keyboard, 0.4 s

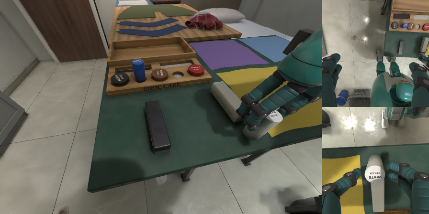R 199 183 141, 0 100 1, -98 0 -22, 50, tips 0 -35 146, 12 33 147, -12 33 147. L -238 -213 168, 0 100 0, 98 0 21, 126, tips 0 75 145, 12 -74 147, -12 -74 147. Base. Head -12 48. Camera 1042, 0 74 67, 100 0 0

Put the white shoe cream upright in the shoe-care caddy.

R> x9 thumb 0 6 0 index 0 -5 0 middle 0 -4 0
